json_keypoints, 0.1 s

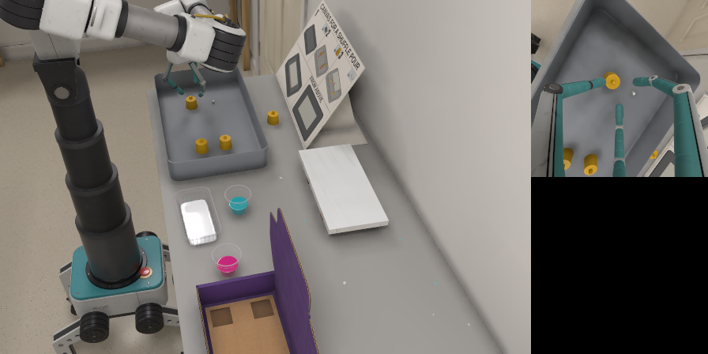R 316 258 77, 14 27 -95, 98 8 17, 54, tips 0 -34 200, 29 17 200, -29 16 199. Base. Camera 261 -1229 1044, 14 73 -67, 98 -19 0
{"arm": {"points": [298.4, 225.6, 191.3, 279.2, 254.5, 70.6, 351.8, 260.7, 83.2], "thumb": [0.0, -33.6, 199.9], "index": [28.7, 16.6, 199.5], "middle": [-28.9, 16.4, 199.4]}, "base": [0.0, 0.0, 0.000]}

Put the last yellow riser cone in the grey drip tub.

{"arm": {"points": [333.8, 211.8, 220.5, 314.7, 242.7, 100.3, 387.6, 235.8, 109.6], "thumb": [0.0, -32.9, 199.3], "index": [28.2, 16.8, 199.5], "middle": [-28.3, 16.7, 199.4]}, "base": [0.0, 0.2, 0.000]}
